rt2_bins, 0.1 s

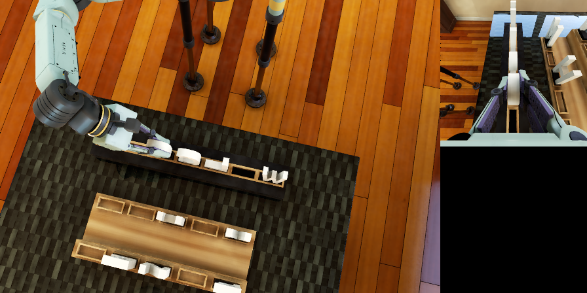R 614 -28 861, -3 68 -73, 100 4 0, 17. Base. Camera 784 156 1745, -23 -6 -97, -27 96 1

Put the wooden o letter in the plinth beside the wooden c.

0 128 128 123 128 128 128 255 128 128 128
